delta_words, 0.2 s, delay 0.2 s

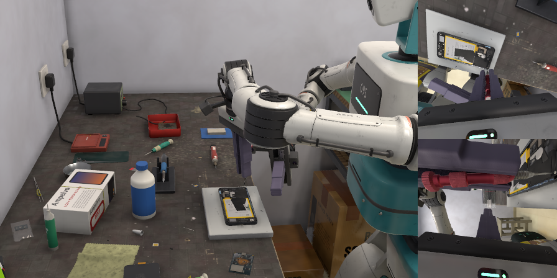R 162 560 978, -19 5 -98, 17 99 2, 0. L 95 570 1093, 11 99 7, -50 0 87, 11. Base. Camera 646, 0 41 91, 100 -1 0

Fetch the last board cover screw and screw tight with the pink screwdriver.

R tipaway 0 open 1 L right 2 near 2 ccw 53 close 11 B500500500
